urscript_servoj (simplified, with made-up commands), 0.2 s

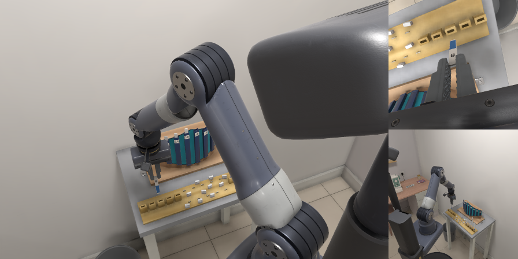R joints 0 45 88 0 47 28, 523 0 151, 0 0 -100, 48 88 0, 10. Torso joints 583. Base. Camera -66 370 976, 53 -50 -68, -71 -70 -4
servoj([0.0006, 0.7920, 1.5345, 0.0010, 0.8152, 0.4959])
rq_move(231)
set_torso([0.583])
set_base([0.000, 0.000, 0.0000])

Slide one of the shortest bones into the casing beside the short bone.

servoj([0.0308, 0.7913, 1.4283, 0.0003, 0.9227, 0.6145])
rq_move(254)
